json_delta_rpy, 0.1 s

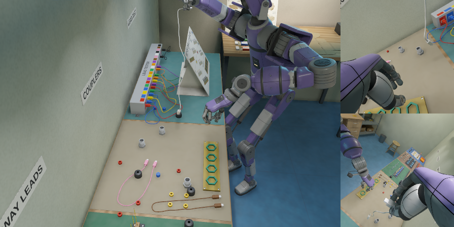R 498 -16 584, 1 0 -100, 41 91 0, 8, tips 16 34 125, 24 56 125, 7 56 126, -10 43 56. L 503 242 153, 2 -1 -100, -94 33 -3, 20, tips 15 -29 124, 24 -65 125, 6 -65 126, -10 -40 66. Base. Camera 1159 1046 966, -38 -70 -60, -88 48 -1

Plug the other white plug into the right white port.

{"right": {"grip": 0.00}, "left": {"grip": 0.22}, "base": {"forward": -1.3, "left": 7.6, "turn_left": 1.4}}
